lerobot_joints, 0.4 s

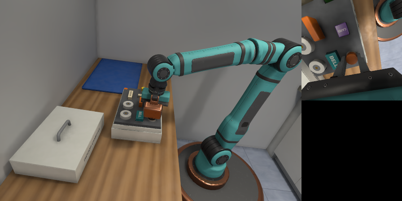R joints -30 -17 118 0 79 -68, 427 208 934, 0 0 -100, -99 -14 0, 33. Base. Camera 322 850 1442, 16 -82 -55, -96 -26 12
{"j1.pos": -29.7, "j2.pos": -16.6, "j3.pos": 118.0, "j4.pos": -0.1, "j5.pos": 78.5, "j6.pos": -68.5, "grip.pos": 30, "forward.pos": 0.0, "left.pos": 0.0, "turn_left.pos": 0.0}

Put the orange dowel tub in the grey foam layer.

{"j1.pos": -29.7, "j2.pos": -16.5, "j3.pos": 118.2, "j4.pos": -0.1, "j5.pos": 78.4, "j6.pos": -68.5, "grip.pos": 43, "forward.pos": 0.1, "left.pos": 0.0, "turn_left.pos": 0.0}
